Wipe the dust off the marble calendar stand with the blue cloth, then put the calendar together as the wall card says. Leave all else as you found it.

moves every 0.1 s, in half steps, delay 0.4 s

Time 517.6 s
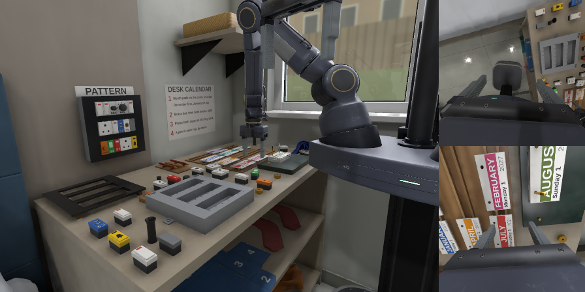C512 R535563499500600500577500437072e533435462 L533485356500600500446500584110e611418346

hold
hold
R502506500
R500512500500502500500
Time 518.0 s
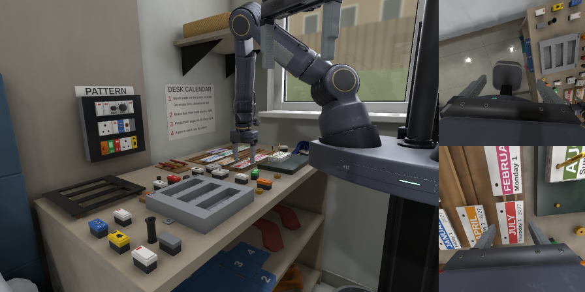C512 R526567497500600500577500436072e526441457 L533485356500600500446500584110e611418346

R500514500
R502512500
hold
hold
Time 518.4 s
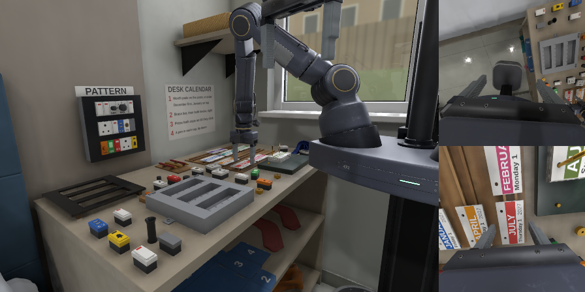C512 R526568497500600500577500436072e526441458 L533485356500600500446500584110e611418346

R502498500
R502500500500500500481
hold
R502498500
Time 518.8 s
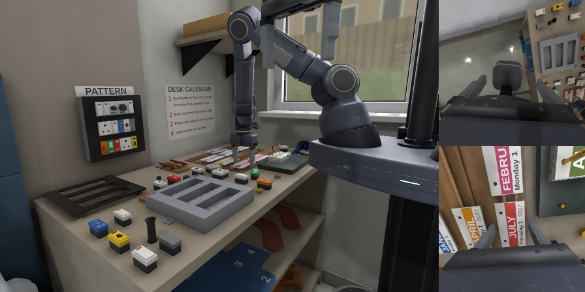C512 R526570497500600500576500435072e525443459 L533485356500600500446500584110e611418346

hold
hold
hold
hold
R502498500500500500495
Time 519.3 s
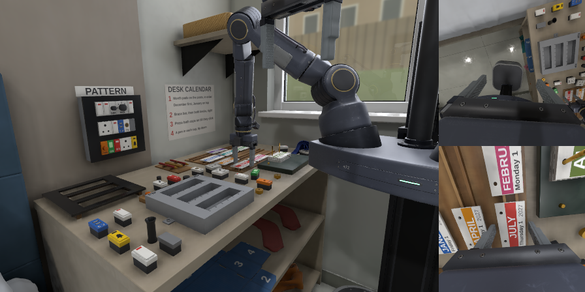C512 R526570497500600500576500435064e525444459 L533485356500600500446500584110e611418346

R504486500
R504464500
R516438501
R535418508500498500500
R561420514
R585438521500498500500
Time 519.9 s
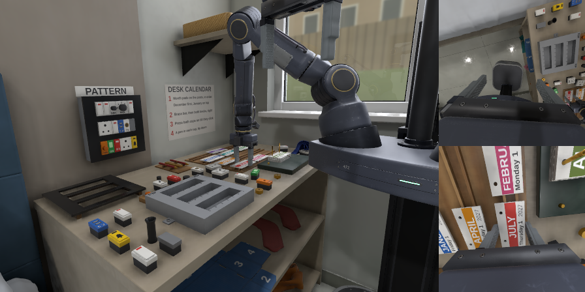C512 R526570497500600500576500435057e525443458 L533485356500600500446500584110e611418346

R600466524
R608484528500498500500
R606496528
R602498526
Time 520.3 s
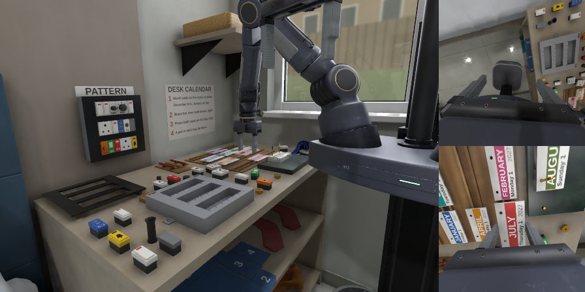C512 R532555499500600500577500436057e535431456 L533485356500600500446500584110e611418346

R581498521
R563500514
R539500508
R516500503
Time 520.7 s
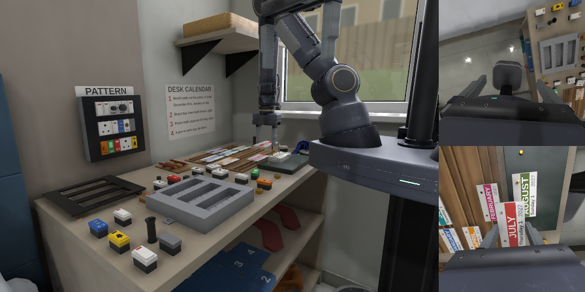C512 R554551505499600500578500437057e547425465 L533485356500600500446500584110e611418346

hold
R502498500
hold
R502502500500498500500
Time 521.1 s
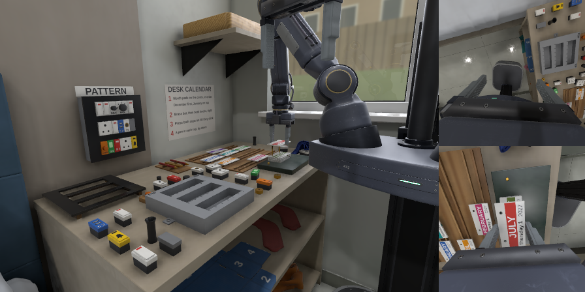C512 R566551508499600500578500437057e551425472 L533485356500600500446500584110e611418346

R504510500
R504516500
R502520500
R502526500
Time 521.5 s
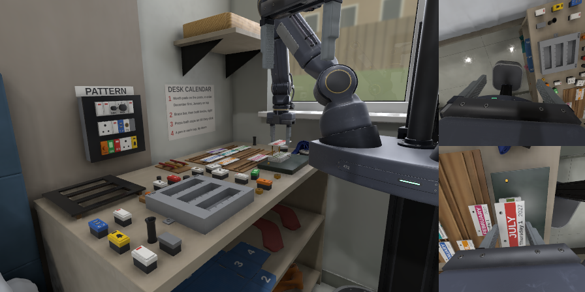C512 R567551508500600500578500437057e551425472 L533485356500600500446500584110e611418346

R502536500
R502540500
R502534500
R502522500
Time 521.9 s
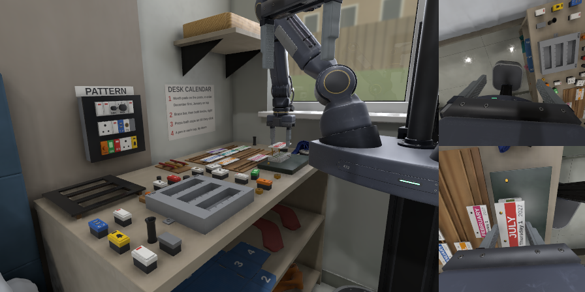C512 R567554508500600500578500438057e549427474 L533485356500600500446500584110e611418346

R502510500
hold
hold
hold
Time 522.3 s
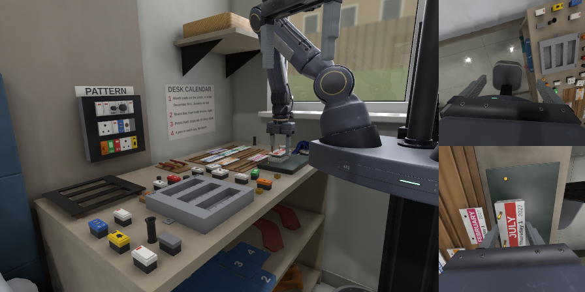C512 R567562508500600500578500438057e545433481 L533485356500600500446500584110e611418346

R502498500500500500515
hold
hold
hold
hold
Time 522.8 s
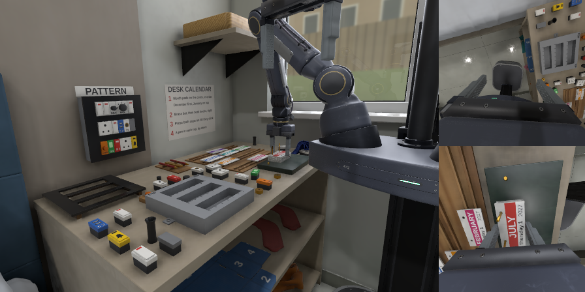C512 R567563508500600500578500438057e544435482 L533485356500600500446500584110e611418346

hold
R502486500
R500466500
R485448511
R462440528e499472446
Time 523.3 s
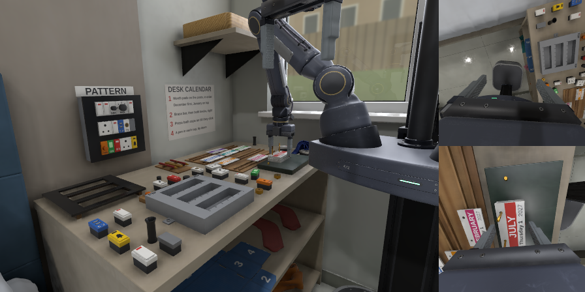C512 R567563508500600500578500438072e544435482 L533485356500600500446500584110e611418346

R439444546
R425460556500498500500
R419478561
R416488563
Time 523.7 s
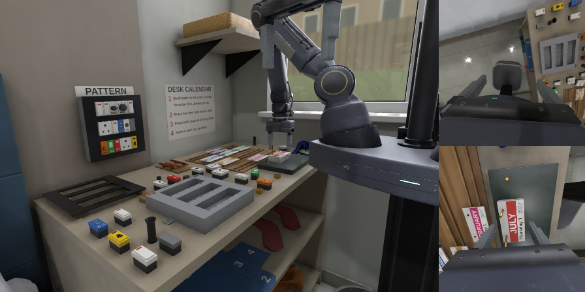C512 R566557509500600500578500438072e546430477 L533485356500600500446500584110e611418346

R415494561
R417498561
R416504563
R417512561502498502500
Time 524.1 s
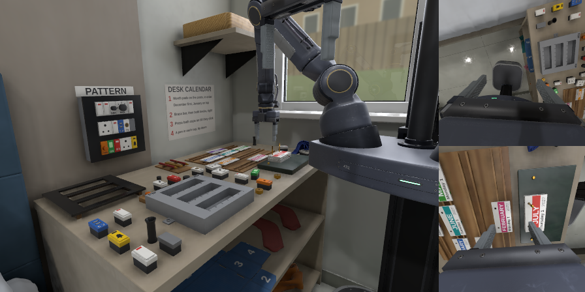C512 R551549520500600500579500438072e541431470 L533485356500600500446500584110e611418346

R419522561
R423534557
R433550550e466582534
R450564537e472582532
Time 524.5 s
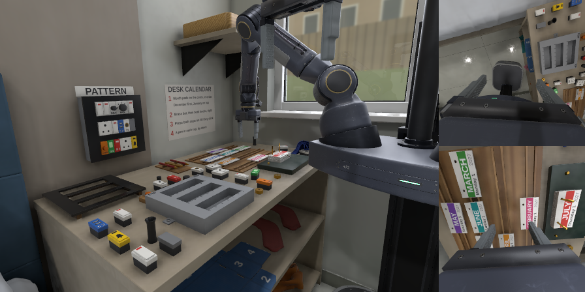C512 R533549533500600500579499438072e532441472 L533485356500600500446500584110e611418346

R469564524500498500500
R487548511
R498528504
R502512500
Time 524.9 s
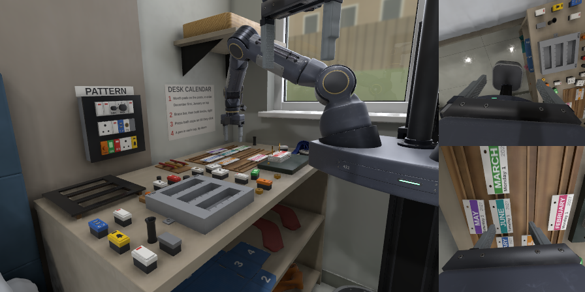C512 R516556545500600500579500439072e525456479 L533485356500600500446500584110e611418346

hold
hold
R504504500500500502500
R504512502
